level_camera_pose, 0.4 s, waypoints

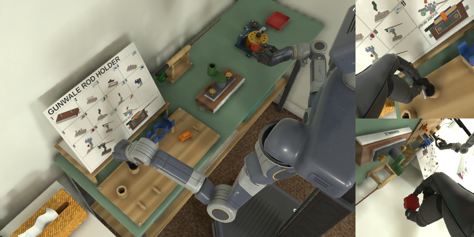R 339 1052 1042, -77 0 64, -62 26 -74, 19, tips 15 23 124, 15 69 125, 6 45 63, -10 43 56, -22 42 51. L -180 1152 584, 1 100 0, 77 -1 -64, 7, tips 14 -36 123, 24 -58 125, 8 -58 124, -10 -40 61, -21 -40 55. Base. Camera 1252, 0 83 55, 100 0 0
R585763510423500564438526426019t500500500i500500500m500500500r500500500l500500500 L455788396501600500577499436007t500500500i500500500m500500500r500500500l500500500 B500500500

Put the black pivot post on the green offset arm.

R585763510423500564438526426003t502529490i504472490 L456775397500600500577500436000t504473488i497514494m498513493r500500496l500499497
